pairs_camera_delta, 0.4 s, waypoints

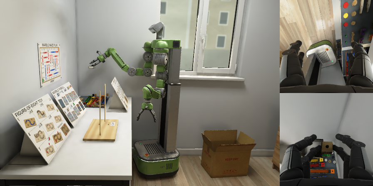R -515 -314 2236, -84 53 13, 1 -22 98, 50, tips 18 -33 146, 18 33 147, -18 23 149, -18 -22 149. L 58 224 1742, -4 97 22, -99 -7 15, 126, tips 18 74 147, 18 -74 147, -18 -74 147, -18 74 147. Base. Camera 1350, 4 -97 -22

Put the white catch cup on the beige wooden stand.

R: position x=+0 y=+0 z=+2 rotation rx=+0.0 ry=+0.2 rz=+0.1 grip=+1 thumb thumb_x=+0 thumb_y=+0 thumb_z=+0 index index_x=+0 index_y=+0 index_z=+0 middle middle_x=+0 middle_y=-12 middle_z=-3 ring ring_x=+0 ring_y=+12 ring_z=-3 | L: position x=+0 y=-1 z=+1 rotation rx=+0.0 ry=+0.0 rz=+0.1 | base forward=+2 left=+5 turn_left=+0.2
